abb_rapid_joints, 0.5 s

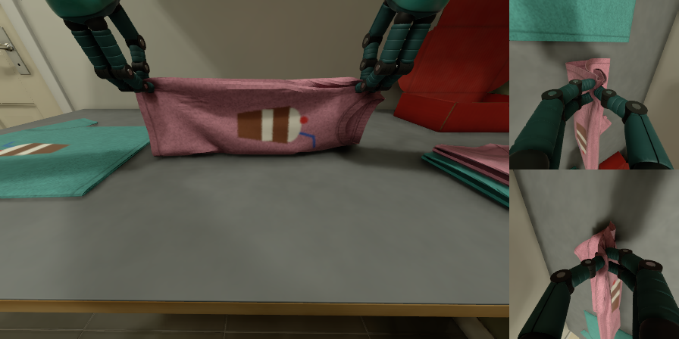R joints 104 75 -71 126 -111 81 79, 519 -188 148, 49 -1 -87, -87 2 -49, 0, tips 0 7 141, 12 23 146, -12 23 146. L joints 96 75 -62 129 -112 85 78, 503 186 140, 48 -1 -88, 88 -1 48, 0, tips 0 7 145, 12 -6 146, -12 -7 145. Torso joints 410. Base. Head 0 31. Camera 189 0 161, 85 0 -52, 0 -100 0
T_ROB_R: MoveAbsJ [104.4,75.1,-70.6,126.5,-110.5,81.3,79.3], vmax, fine, tool0;
T_ROB_R: g_MoveTo 0.0;
T_ROB_R: Set_thumb [0.0,6.9,141.2];
T_ROB_R: Set_index [11.5,22.9,145.7];
T_ROB_R: Set_middle [-11.5,23.5,145.7];
T_ROB_L: MoveAbsJ [96.3,74.7,-61.9,129.4,-111.7,84.5,77.8], vmax, fine, tool0;
T_ROB_L: g_MoveTo 0.0;
T_ROB_L: Set_thumb [0.0,7.2,144.9];
T_ROB_L: Set_index [11.5,-6.4,145.6];
T_ROB_L: Set_middle [-11.5,-7.1,145.5];
Set_torso [410.1];
Set_base [0.0,0.0,0.0];
Set_head [0.0,31.5];

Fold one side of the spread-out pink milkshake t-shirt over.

T_ROB_R: MoveAbsJ [99.8,74.7,-71.9,130.2,-109.0,81.2,82.2], vmax, fine, tool0;
T_ROB_R: Set_thumb [0.0,23.3,129.4];
T_ROB_R: Set_index [11.5,6.9,139.9];
T_ROB_R: Set_middle [-11.5,4.8,139.4];
T_ROB_L: MoveAbsJ [92.0,74.5,-63.2,132.9,-109.6,84.8,80.4], vmax, fine, tool0;
T_ROB_L: Set_thumb [0.0,-18.4,128.7];
T_ROB_L: Set_index [11.5,13.2,135.8];
T_ROB_L: Set_middle [-11.5,12.0,135.6];
Set_base [-0.1,0.2,0.0];
Set_head [-0.1,31.4];
